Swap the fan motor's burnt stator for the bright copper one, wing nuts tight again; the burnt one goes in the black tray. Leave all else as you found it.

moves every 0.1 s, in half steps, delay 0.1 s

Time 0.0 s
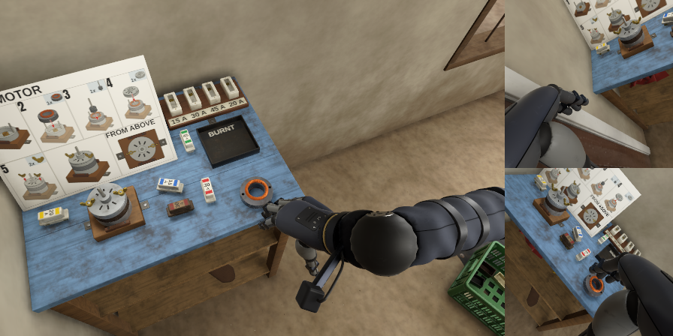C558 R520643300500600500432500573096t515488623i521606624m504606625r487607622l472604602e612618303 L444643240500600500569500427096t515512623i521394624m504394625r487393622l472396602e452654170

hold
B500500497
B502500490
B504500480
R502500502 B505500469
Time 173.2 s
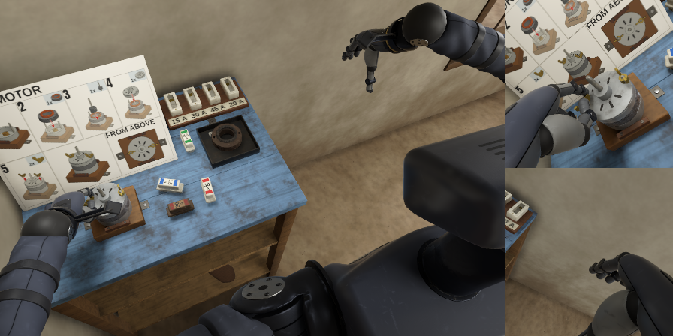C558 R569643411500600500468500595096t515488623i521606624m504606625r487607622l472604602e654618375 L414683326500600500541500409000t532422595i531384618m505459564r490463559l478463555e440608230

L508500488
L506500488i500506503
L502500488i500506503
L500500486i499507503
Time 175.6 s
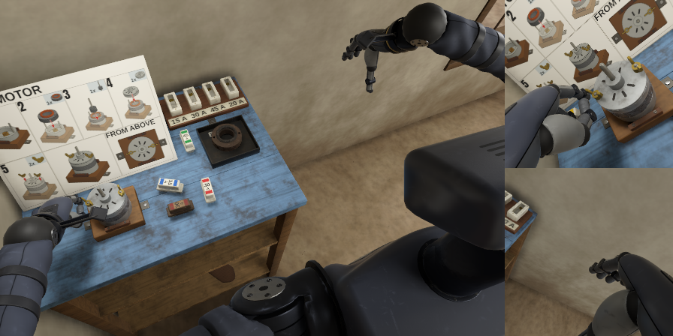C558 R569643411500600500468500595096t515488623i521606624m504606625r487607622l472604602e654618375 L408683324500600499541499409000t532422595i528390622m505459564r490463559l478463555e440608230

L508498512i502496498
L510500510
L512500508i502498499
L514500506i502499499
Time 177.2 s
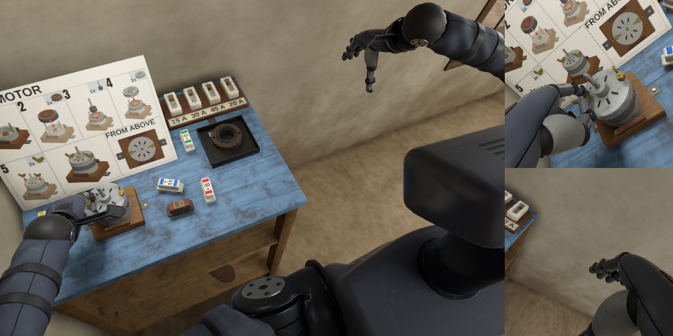C558 R569643411500600500468500595096t515488623i521606624m504606625r487607622l472604602e654618375 L415683324500600500541500409000t532422595i531385619m505459564r490463559l478463555e441606229

L500502484i499507503
L498502484i498508503
L494502486i498509503
L490502490i497508503
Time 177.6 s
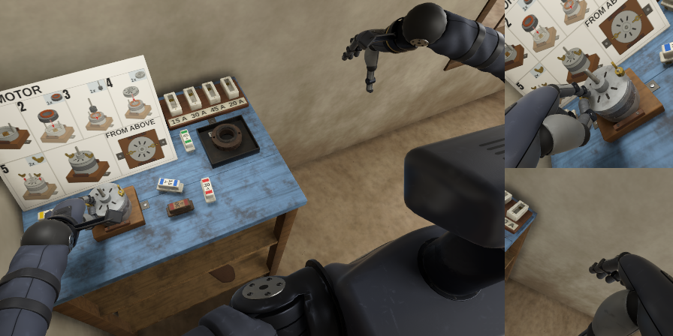C558 R569643411500600500468500595096t515488623i521606624m504606625r487607622l472604602e654618375 L415683322500600500540500409000t532422595i532388620m505459564r490463559l478463555e442604228

L488502490
L488502490i497505502
L488500492i497503501
L486500496i496501500
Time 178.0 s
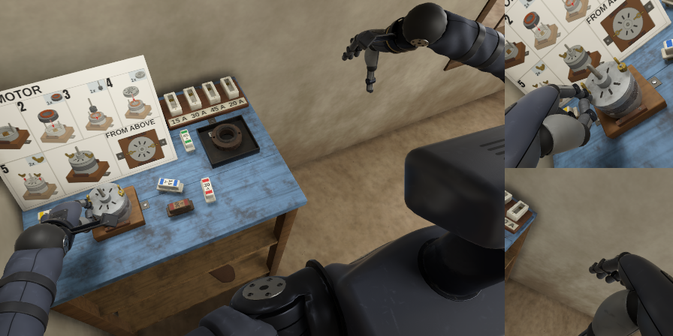C558 R569643411500600500468500595096t515488623i521606624m504606625r487607622l472604602e654618375 L413683320500600500540500408000t532422595i531394623m505459564r490463559l478463555e443604227

L486500500i496500500
L486500502
L488500504i497498500
L490500506
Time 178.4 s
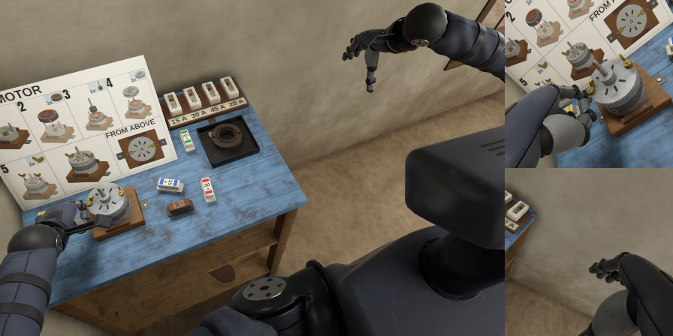C558 R569643411500600500468500595096t515488623i521606624m504606625r487607622l472604602e654618375 L411683320500600500540500408000t532422595i528397623m505459564r490463559l478463555e442605227

L490500508i500494498
L492500510i500493497
L494500512i501492497
L496500512
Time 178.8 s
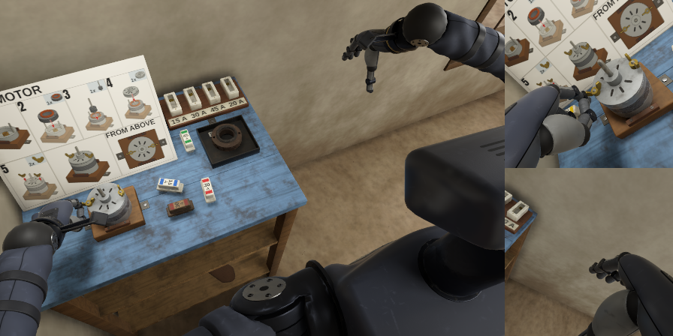C558 R569643411500600500468500595096t515488623i521606624m504606625r487607622l472604602e654618375 L409683321500600500540500409000t532422595i526396623m505459564r490463559l478463555e441606228

L498500512i502493498
L500498514i502493497
L504498514i502492497
L506500512
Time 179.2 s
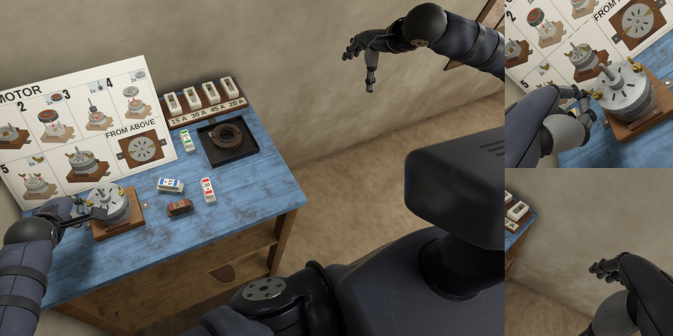C558 R569643411500600500468500595096t515488623i521606624m504606625r487607622l472604602e654618375 L408683324500600500541500409000t532422595i527392622m505459564r490463559l478463555e440608230

L508500510i502495498
L510500510
L512500508i503497499
L514500506i503498499
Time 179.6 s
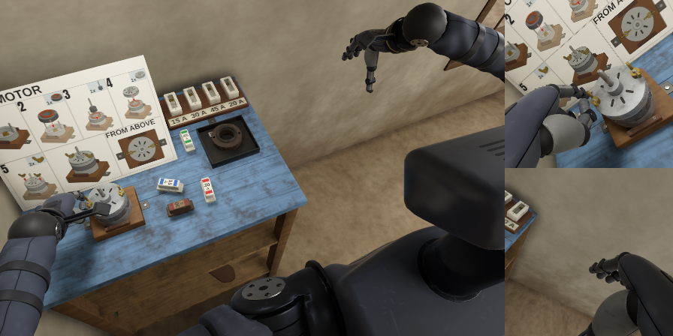C558 R569643411500600500468500595096t515488623i521606624m504606625r487607622l472604602e654618375 L409683326500600500541500409000t532422595i528388621m505459564r490463559l478463555e439609231

L514500506
L514500504
L516500500i503500500
L516500498i503501500
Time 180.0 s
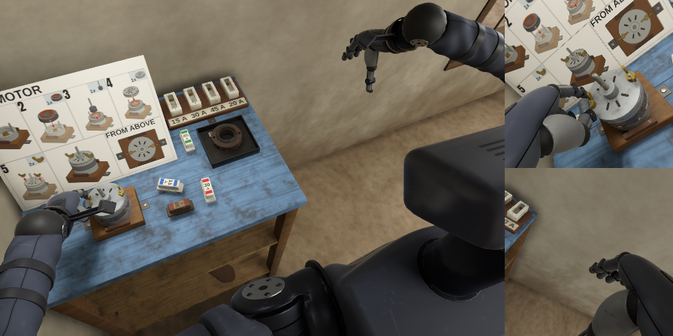C558 R569643411500600500468500595096t515488623i521606624m504606625r487607622l472604602e654618375 L411684327500600500541500409000t532422595i528387620m505459564r490463559l478463555e439609231

L516500496i503502501
L516500494i503503501
L514500492i503504502
L512500490
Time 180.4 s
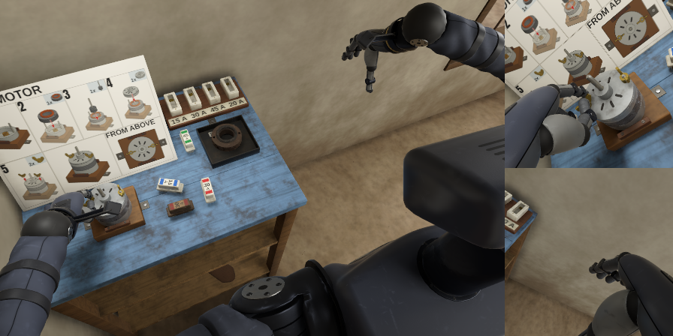C558 R569643411500600500468500595096t515488623i521606624m504606625r487607622l472604602e654618375 L413684326500600500541500409000t532422595i529385620m505459564r490463559l478463555e440608230

L510500488i502505502
L508502486i501507502
L504502486i500508502
L502502486i499507502
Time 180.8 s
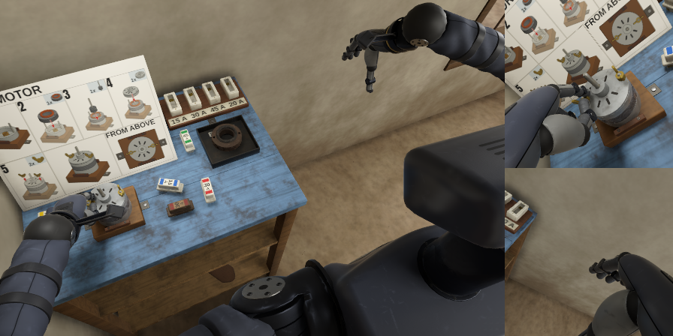C558 R569643411500600500468500595096t515488623i521606624m504606625r487607622l472604602e654618375 L415683324500600500541500409000t532422595i531387620m505459564r490463559l478463555e441606229

L500502484i498506502
L496500484i498506502
L494500486i497506502
L492500488i497506502
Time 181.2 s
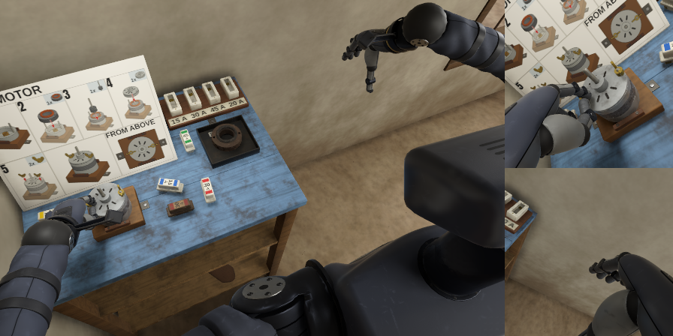C558 R569643411500600500468500595096t515488623i521606624m504606625r487607622l472604602e654618375 L415683322500600500540500409000t532422595i531390621m505459564r490463559l478463555e442604228

L490502490i497503502
L488502490i497502502
L486502494i496501501
L486502496
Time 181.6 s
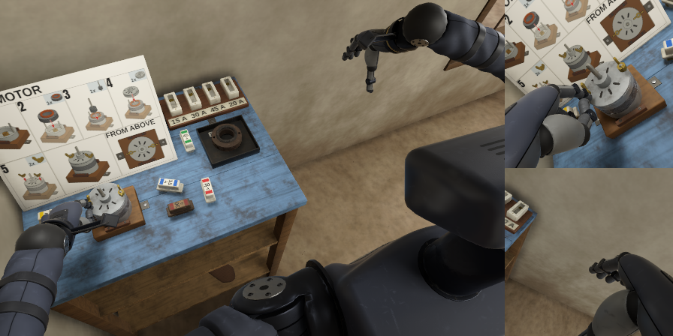C558 R569643411500600500468500595096t515488623i521606624m504606625r487607622l472604602e654618375 L413683320500600500540500408000t532422595i530393622m505459564r490463559l478463555e443604227

L486500498i496501500
L486500500
L488500504i497499500
L490500508i499497499
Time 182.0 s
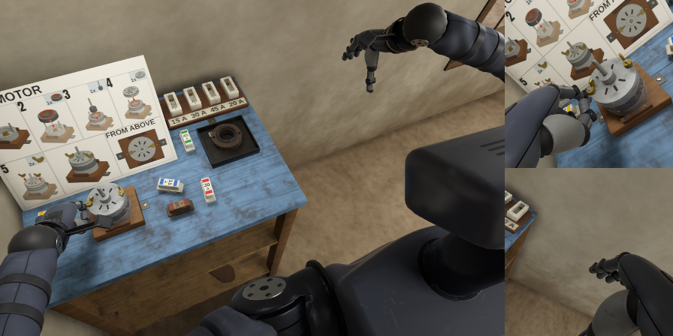C558 R569643411500600500468500595096t515488623i521606624m504606625r487607622l472604602e654618375 L411684320500600500540500408000t532422595i527396623m505459564r490463559l478463555e442605227

L490500508i500494498
L492500510i501493498
L494500512i501495498
L496500512i501495498
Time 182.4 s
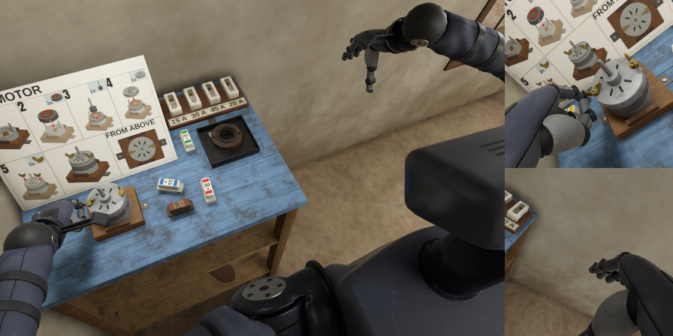C558 R569643411500600500468500595096t515488623i521606624m504606625r487607622l472604602e654618375 L409684321500600500541500409000t532422595i526395623m505459564r490463559l478463555e441606229

L498500512i502495498
L500500512i502493498
L504500514i502492497
L506500514i502492497
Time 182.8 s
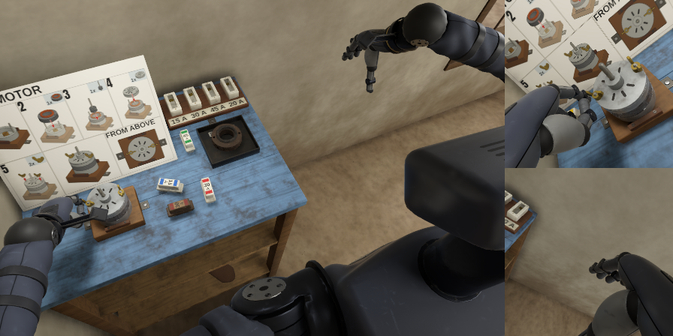C558 R569643411500600500468500595096t515488623i521606624m504606625r487607622l472604602e654618375 L408684323500600500541500409000t532422595i527394623m505459564r490463559l478463555e440608230

L508498512i502492497
L510498510i503493497
L512498510
L514498508
